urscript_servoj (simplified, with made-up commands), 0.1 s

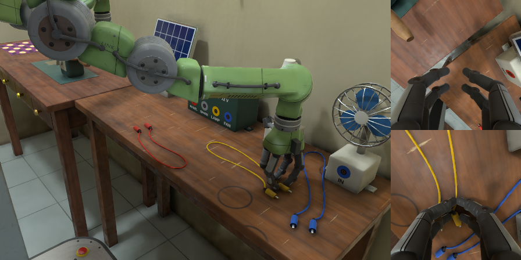R joints 33 2 52 34 146 105 133, 470 -453 16, 0 -1 -100, 94 -33 0, 0, tips 18 -4 148, 18 7 148, -18 13 146, -18 -16 147. L joints 23 -30 86 47 137 124 -105, 447 355 135, 6 2 -100, 78 -63 3, 24, tips 18 20 147, 18 -20 147, -18 -20 147, -18 20 146. Torso joints 733. Base. Camera -147 -829 522, 59 66 -47, 76 -66 2
right: servoj([0.5776, 0.0292, 0.8993, 0.5918, 2.5560, 1.8319, 2.3269])
right: rq_move(255)
right: set_thumb([0.018, -0.004, 0.148])
right: set_index([0.018, 0.007, 0.148])
right: set_middle([-0.018, 0.013, 0.146])
right: set_ring([-0.018, -0.016, 0.147])
left: servoj([0.4067, -0.5209, 1.5097, 0.8151, 2.3887, 2.1636, -1.8373])
left: rq_move(207)
left: set_thumb([0.018, 0.020, 0.147])
left: set_index([0.018, -0.020, 0.147])
left: set_middle([-0.018, -0.020, 0.147])
left: set_ring([-0.018, 0.020, 0.146])
set_torso([0.733])
set_base([0.000, 0.000, 0.0000])

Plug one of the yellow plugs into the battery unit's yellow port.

right: servoj([0.5769, 0.0302, 0.8934, 0.5882, 2.5539, 1.8279, 2.3280])
right: rq_move(254)
right: set_thumb([0.018, 0.017, 0.134])
right: set_index([0.018, -0.024, 0.128])
right: set_middle([-0.018, -0.015, 0.131])
right: set_ring([-0.018, 0.013, 0.131])
left: servoj([0.4057, -0.5202, 1.5100, 0.8144, 2.3879, 2.1646, -1.8368])
left: rq_move(206)
left: set_ring([-0.018, 0.020, 0.147])
